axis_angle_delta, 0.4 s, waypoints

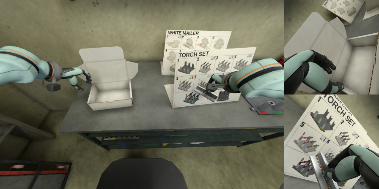R 422 -289 173, 9 -3 -100, 95 -29 9, 0, tips 17 34 104, 14 46 105, 3 40 104. L 454 260 177, 8 -3 -100, -90 42 -8, 32, tips 13 -17 105, 18 -61 106, 3 -61 105. Base. Head 0 43. Camera 148 -1 487, 63 0 -78, 0 -100 0

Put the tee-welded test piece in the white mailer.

right position: 2.0 10.4 -1.4; rotation: 0.02 -0.23 0.97 5.8; thumb: -0.3 2.3 -1.2; index: 0.2 -1.8 -0.9; middle: 0.1 -0.5 -0.3
left position: 0.1 0.1 -0.1; gripper: 3.1; thumb: 0.0 -0.1 0.0; index: 0.0 0.0 0.0; middle: 0.0 0.0 0.0
base: 0.0 0.0 0.0
